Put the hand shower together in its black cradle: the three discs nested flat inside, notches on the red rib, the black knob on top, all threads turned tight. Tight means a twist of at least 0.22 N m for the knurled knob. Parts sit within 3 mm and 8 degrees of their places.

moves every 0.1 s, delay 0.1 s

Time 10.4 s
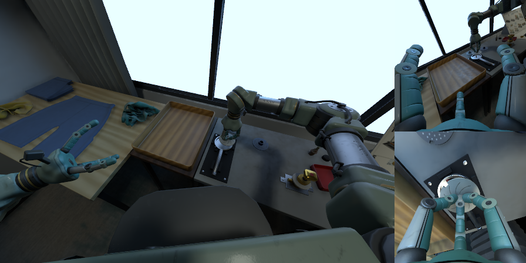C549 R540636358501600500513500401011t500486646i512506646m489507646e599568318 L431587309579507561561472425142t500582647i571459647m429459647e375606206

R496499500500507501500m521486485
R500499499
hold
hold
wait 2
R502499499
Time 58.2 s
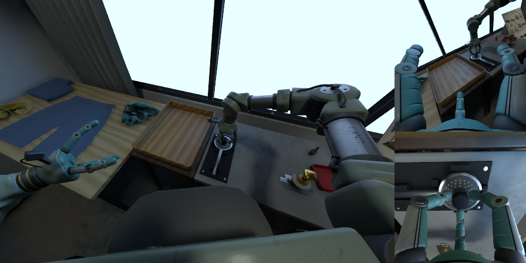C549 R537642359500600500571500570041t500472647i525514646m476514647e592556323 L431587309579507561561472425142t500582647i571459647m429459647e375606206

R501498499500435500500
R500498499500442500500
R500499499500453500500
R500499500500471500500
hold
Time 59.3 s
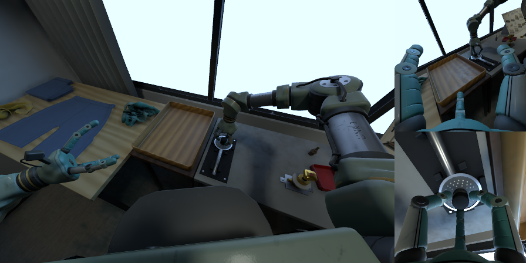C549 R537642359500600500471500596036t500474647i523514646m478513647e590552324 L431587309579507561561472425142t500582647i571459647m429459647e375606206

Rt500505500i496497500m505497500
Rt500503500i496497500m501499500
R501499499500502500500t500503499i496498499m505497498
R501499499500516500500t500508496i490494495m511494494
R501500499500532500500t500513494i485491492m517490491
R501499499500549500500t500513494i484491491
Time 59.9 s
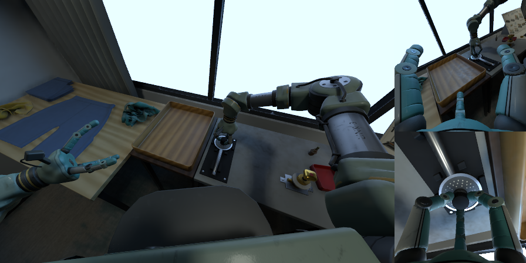C549 R537642359500600500477500597029t500478647i520512647m481512647e590552324 L431587309579507561561472425142t500582647i571459647m429459647e375606206

R501499499500559500500i484492492
R501499499501565500500e504514498
R501499499501566500500i484493492
R501499499500566500500
R501499499500566500500
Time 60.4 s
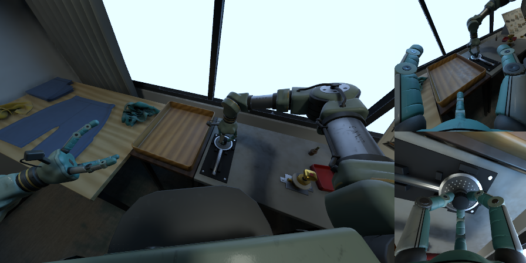C549 R537642359500600500565500576028t500479646i520511646m482511646e592556323 L431587309579507561561472425142t500582647i571459647m429459647e375606206

R501499499500567500500
R501499499501567500500
R501498499501567500500m514489492
R501498499500566500500
R501499499500566500500
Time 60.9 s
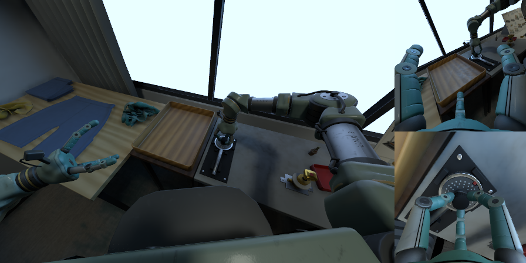C549 R538642359500600500597500477028t500479646i520511646m482511646e594562322 L431587309579507561561472425142t500582647i571459647m429459647e375606206

R500499499500567500500
R500499499500567500500
R500499499500567500500
R501499499500566500500
R501499499500566500500
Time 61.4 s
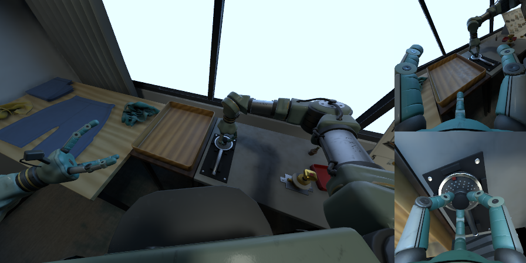C549 R537642359500600500524500403028t500479646i520511646m482511646e595568320 L431587309579507561561472425142t500582647i571459647m429459647e375606206

R501499499500566500500
R500499499500567500500
R500499499500567500500
R500498499500566500500
R500499499500566500500
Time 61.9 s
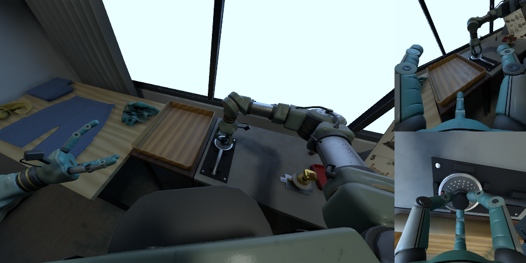C549 R537642359500600500425500434028t500479646i520511646m482511646e595575319 L431587309579507561561472425142t500582647i571459647m429459647e375606206

R500499499500566500500
R501498499500567500500
R501499499500565500500
R501499499500558500500
R501499499500547500500
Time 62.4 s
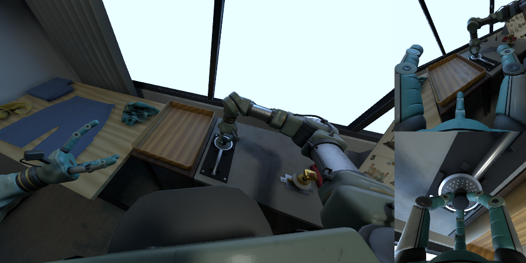C549 R537642359500600500407500536028t500479646i520511646m482511646e594583316 L431587309579507561561472425142t500582647i571459647m429459647e375606206

R501499499500529500500i484493492
hold
R500498499500503500500
hold
hold
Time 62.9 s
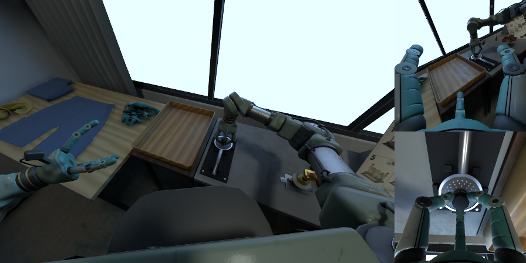C549 R537642359500600500432500573028t500479646i519511646m481511646e593586316 L431587309579507561561472425142t500582647i571459647m429459647e375606206

R501498500t500506498i492496497m508495497
R501498500500497500500t500501500i500500501m501500500
R501497500501484500500t500499500i501501500m499501500
R501498499501468500500t500497500i502501500m498501500
R501499499500451500500t500496499i503501499m497502499e501491503
R501499498499441500500i503501499
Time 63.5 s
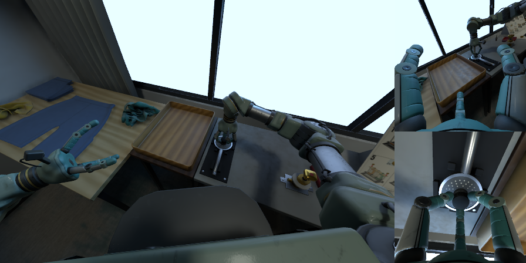C549 R537642359500600500419500559033t500476647i521513647m479512647e594584316 L431587309579507561561472425142t500582647i571459647m429459647e375606206

R501498499500435500500m498502500
R501498499500434500500t500498500m498501500
R501499499500433500500
R501499499500434500500
R501499499500434500500i500500501
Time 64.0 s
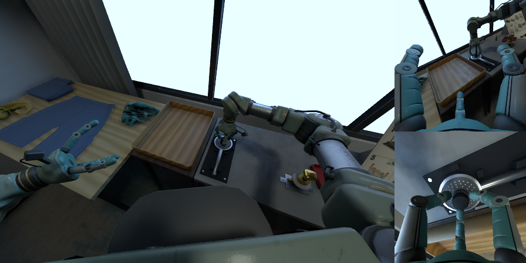C549 R537642359500600500408500460040t500472646i524514646m476514646e595577318 L431587309579507561561472425142t500582647i571459647m429459647e375606206

R500498498500434500500
R500498498500433500500
R501498499500433500500
R501499499500433500500
R501499499500434500500
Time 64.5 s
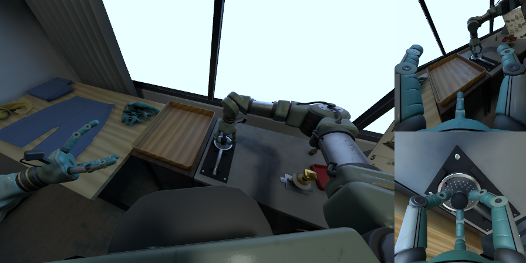C549 R537642359501600500494500400040t500472646i524514647m476514646e595569320 L431587309579507561561472425142t500582647i571459647m429459647e375606206

R500499499500434500500
R501498499500434500500
R501498499500433500500
R501498499500433500500
R501498499500433500500
